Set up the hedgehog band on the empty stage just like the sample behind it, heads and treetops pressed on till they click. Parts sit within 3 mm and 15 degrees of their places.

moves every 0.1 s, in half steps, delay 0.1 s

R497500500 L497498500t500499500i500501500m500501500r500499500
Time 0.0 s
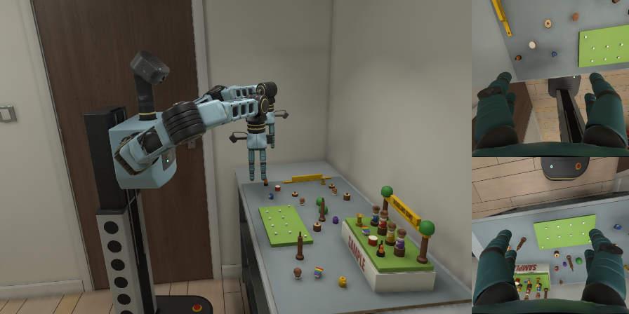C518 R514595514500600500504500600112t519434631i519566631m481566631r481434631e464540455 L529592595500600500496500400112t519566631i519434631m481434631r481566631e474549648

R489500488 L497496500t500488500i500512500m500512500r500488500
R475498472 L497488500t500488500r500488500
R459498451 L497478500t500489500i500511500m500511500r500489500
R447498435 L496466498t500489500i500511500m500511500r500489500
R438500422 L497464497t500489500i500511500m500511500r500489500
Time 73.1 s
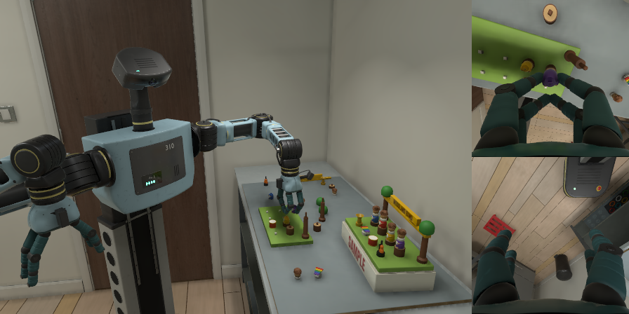C518 R409594393500600500564500576112t519434631i519566631m481566631r481434631e342573404 L540633509501600500528500404016t518516630i519484631m481494627r481505627e522572583

L486542499499526501500
L493522501
hold
hold
hold
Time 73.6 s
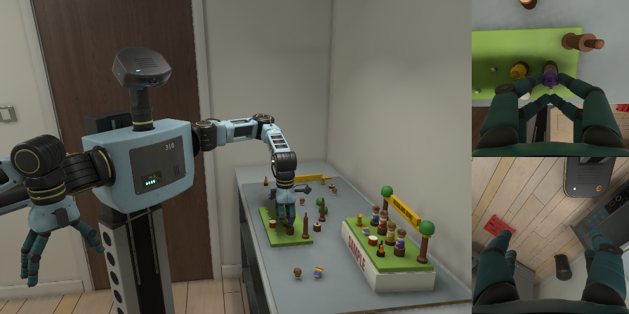C518 R409595393500600500564500576112t519434631i519566631m481566631r481434631e342573404 L536642509500600500506500400016t518516630i519484631m481494627r481505627e522573583

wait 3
L500500503500502500500
L500504503500506500500
L500506503500508500500
L500510500
L500510500
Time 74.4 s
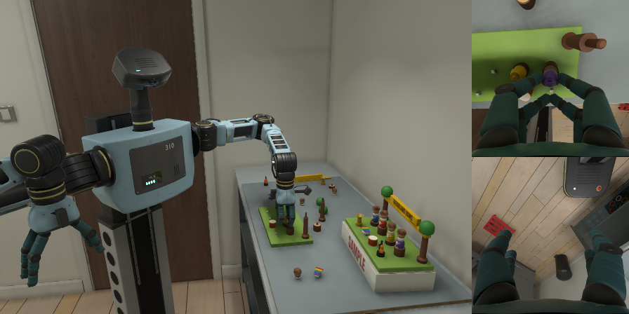C518 R409594393500600500564500576112t519434631i519566631m481566631r481434631e342573404 L536643509500600500503500400016t518516630i519484631m481494627r481505627e522573583

L499510501
L499510501
L499500501
hold
L499492501
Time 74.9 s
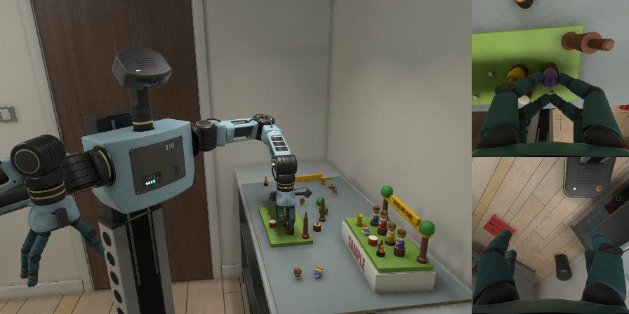C518 R409595393500600500564500576112t519434631i519566631m481566631r481434631e342573404 L537644509500600500502500400016t518516630i519484631m481494627r481505627e523573582

hold
hold
hold
hold
L500502500499492499500
L499506499499484499500
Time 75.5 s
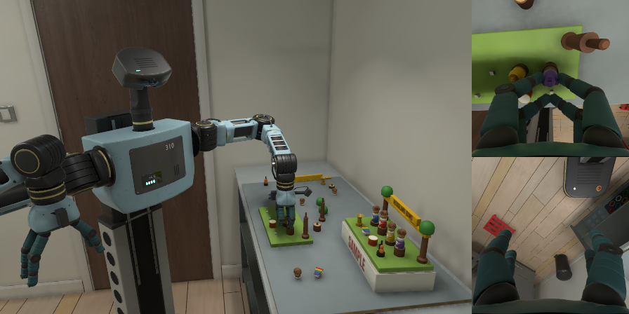C518 R409595393500600500564500576112t519434631i519566631m481566631r481434631e342573404 L536644509500600500503500400016t518516630i519484631m481494627r481505627e523573582

L499506499500476500500
L500506497500474500500
L500504497500474500500
L500504497500474500500
L499504499500480500500
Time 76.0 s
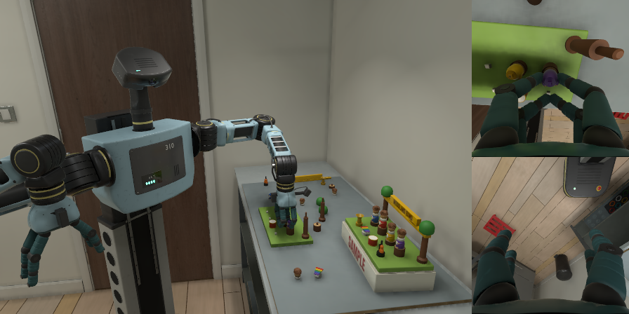C518 R409594393500600500564500576112t519434631i519566631m481566631r481434631e342573404 L536645508500600500520500402016t518516630i519484631m481494627r481505627e523574582

hold
hold
hold
hold
L500504503500508500500
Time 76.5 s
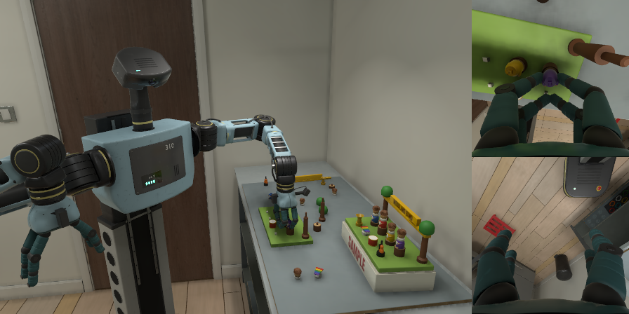C518 R409595393500600500564500576112t519434631i519566631m481566631r481434631e342573404 L536645508500600500527500404016t518516630i519484631m481494627r481505627e523574581

L498504504500518500500
L498504504500526500500
L498502504499528501500
L500502506499528501500t500487495i500523489
L498502507499528501500
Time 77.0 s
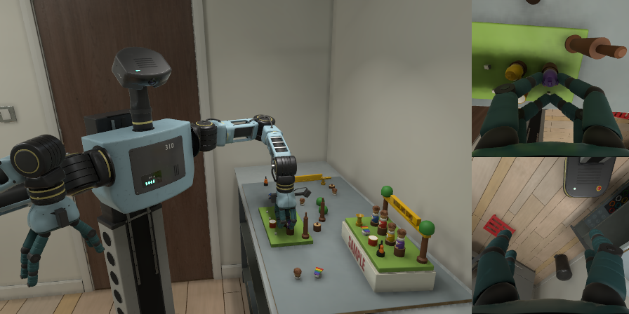C518 R409595393500600500564500576112t519434631i519566631m481566631r481434631e342573404 L536645509500600500511500401016t518515630i519484631m481494627r481505627e523574582

L500502506500522500500
hold
hold
L499502501
hold
hold
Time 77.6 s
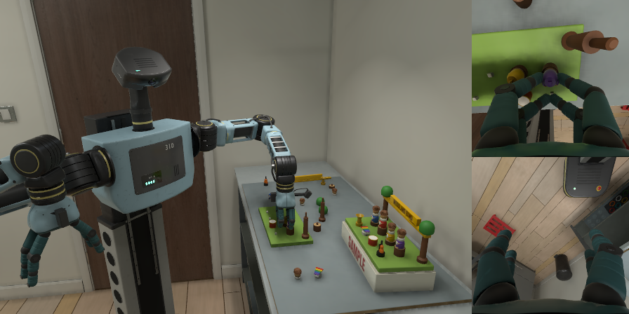C518 R409595393500600500564500576112t519434631i519566631m481566631r481434631e342573404 L536645509500600500501500400016t518516630i519484631m481494627r481505627e523574582

L499500501t500492497i500514494m500506497r500494497
Lt500499500i500502500m500501500r500499500
Lt500502500i500498500m500498500r500502500
L499502501t500504500i500497500m500496500r500504500
Lt500508500i500493500m500490501r500511501
Lt500508501i500492500m500487503r500514503
Lt500504501i500495500m500488503r500513503
Lm500491502r500509502
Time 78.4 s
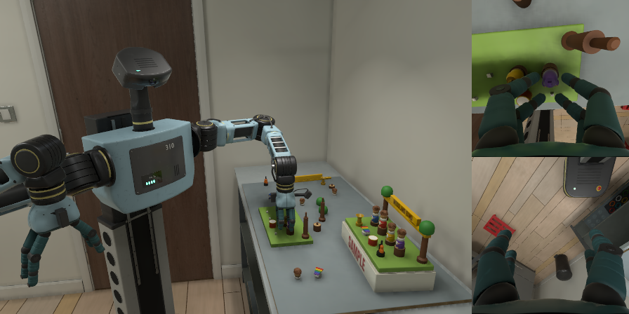C518 R409594393500600500564500576112t519434631i519566631m481566631r481434631e342573404 L536646509500600500501500400034t518525631i519475631m481481630r481519630e523574582

L499498501
Lm500497501
L499492501m500498501r500502500
L499484501
L500470500500502500500
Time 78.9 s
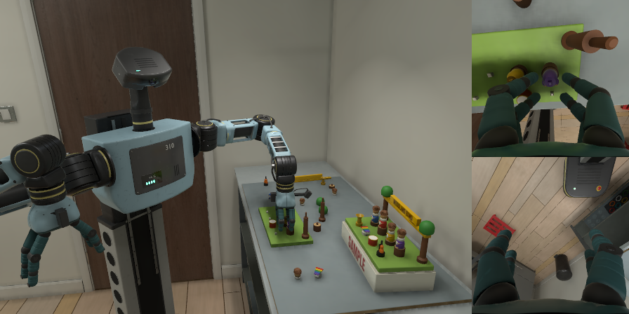C518 R409594393500600500564500576112t519434631i519566631m481566631r481434631e342573404 L536645509500600500501500400034t518525631i519475631m481475631r481524631e522574583

L501450499500504500500
L503432492500512500500
L505422479500532500500
L511422461500554500500
L519432443500582500500
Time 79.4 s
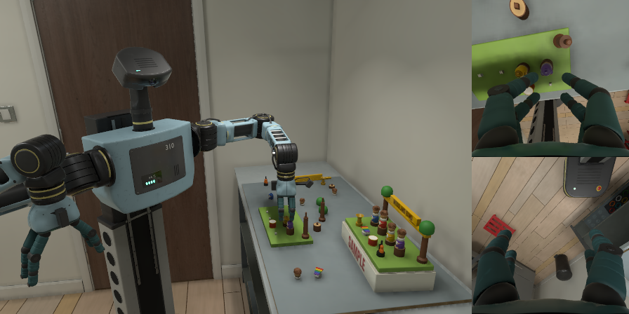C518 R409594393500600500564500576112t519434631i519566631m481566631r481434631e342573404 L537631506500600500484500401034t518525631i519475631m481475631r481525631e524572581

L526450428500600500500
L530478417500612500500
L534506413500616500500e540498410
L536532408500618500500e533504408
L539546406499618499500e528510402
